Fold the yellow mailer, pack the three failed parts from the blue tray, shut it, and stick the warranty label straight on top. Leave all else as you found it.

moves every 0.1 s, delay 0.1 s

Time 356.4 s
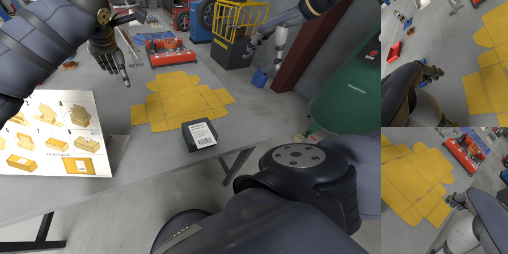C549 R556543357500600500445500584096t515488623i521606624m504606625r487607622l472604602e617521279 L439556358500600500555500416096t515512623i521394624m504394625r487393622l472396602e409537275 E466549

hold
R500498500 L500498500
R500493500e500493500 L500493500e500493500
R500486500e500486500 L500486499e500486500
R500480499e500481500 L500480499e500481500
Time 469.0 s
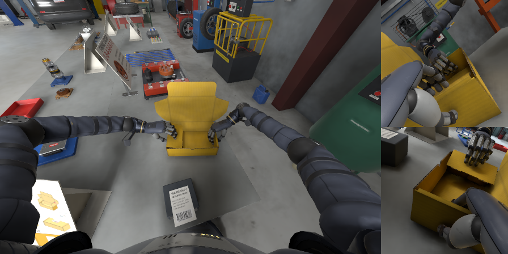C549 R534646348486592463402482495003t514542622i518560625m503559624r487558621l472563609e590590300 L473637348552585501415552499042t515482625i521425625m504424626r488425621l472424609e390564300 E500549

L504511501499500516500t500493499i500503500m500502500r500504500l501504500
L502510502498501512500t501491499i500504500m500502499r500505500l501505500
L500509502498501509500t501491499m500502499r500505500e508494506
L499508502497501507500i500503499m500502499r500503500l500503500e506498504
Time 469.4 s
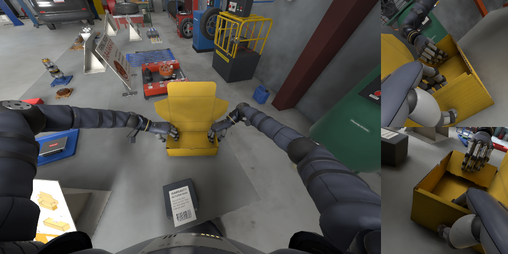C549 R534646348485592463402482495003t514542622i518560625m503559624r487558621l472563609e590590300 L473640348534594500406534499037t515478624i521427625m504426625r488429621l473427609e395555304 E500549

L499508502497501505500t500493499i500504499m500503500r500501500l500502500e506500504
L498508502497501504500t500493499i500505499r500501500l500502500e506500504
L498508502496500504500t500493499m500503500r500502500l500502500e505501503
L498507502496501505500t500493498i500506499m500503499r500501500l500502500e506502504
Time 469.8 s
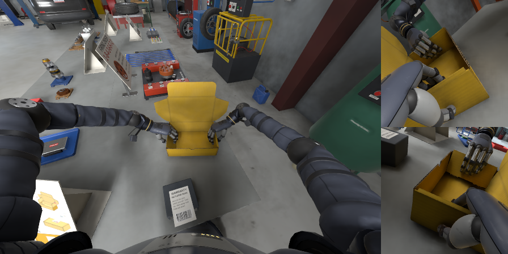C549 R534646348485592463402482495003t514542622i518560625m503559624r487558621l472563609e590590300 L472643348526596496404526499028t515472623i521430625m504429625r488430621l473430609e397555306 E500549

L498509502497501505500t500493498i500507499m500504499r500502500l500502500e505503503
L497509502497500505500t500493499i499508499m500504499l500502500e505501503
L497510502497500505500t500493499r500503499e505502503
L497510502t500493499i499508499m500504500r500503499e504506503
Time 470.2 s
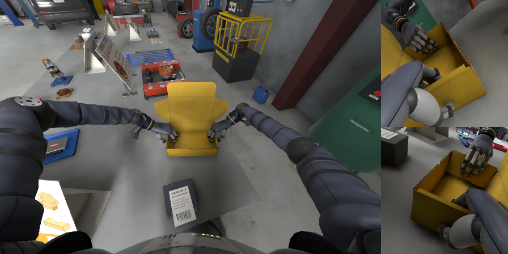C549 R534647348485592463402482495003t514542622i518560625m503559624r487558621l472563609e590590300 L471645348520598492402520499021t515468622i521433625m504431624r488431621l473432609e399555307 E500549

L497510501t500492498i500510498m500505499r500503499l500502500e500507500
L497508501499500500500t500491498i500510498m500505499e499505499
Lt500490497i500510497m500505499r500502500l500503500e499506499
L499509502496501500500t501490497i500511497m500505499r500502500
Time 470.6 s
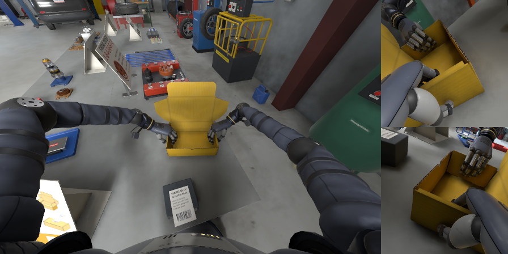C549 R534646348485592463402482495003t514542622i518560625m503559624r487558621l472563609e590590300 L470646348518598491402518499015t516465622i521435625m504434624r488434620l472434609e399556308 E500549

L498512502493501500500t501489497i500511497m500505499r500503500
L498513502489502500500t501489497i499511497r500501500l500502500e512520506
L499514502485503500500t500488497i499511497m500504499r500501500e517522506
L498512502483503501500t500488496i499511497m500505499l500502499
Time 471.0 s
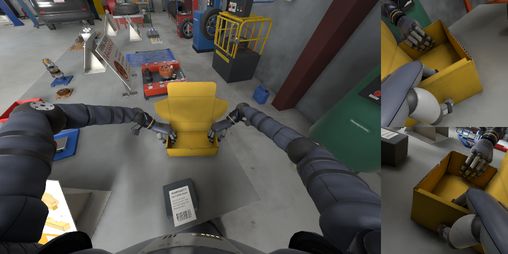C549 R534646349485592463402482495003t514542622i518560625m503559624r487558621l472563609e590590300 L470647349518596479402518499009t516462622i521438624m504437624r488436620l472436609e402560309 E500549

L498511502483502500500t502483493i500510497m500504499r500501500
L498512502481502500500t502482492i500510497m500504499
L499512503479502500500t503480492i500509497r500501500
L499513501482500500500t505479491i499510496m500503499r500501500
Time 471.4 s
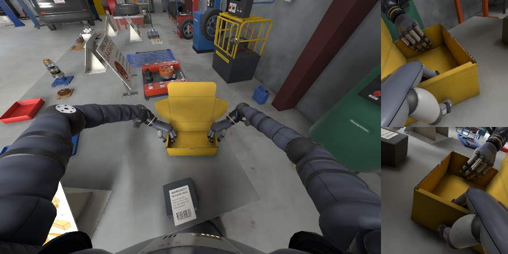C549 R534646349485592463402483495003t513542622i518560625m503559624r487558621l472563609e589590301 L469647350516591463402518502005t513462622i521442624m504441623r488437620l473438608e410565313 E500549

Lt506476490i499511496m500504499r500501500
L499515499486499501500t506474489i499512496m500504499r500502500
R502509501 Lt506473488i500513495m500504499
Lt506472487i500514495m501505499r500502500
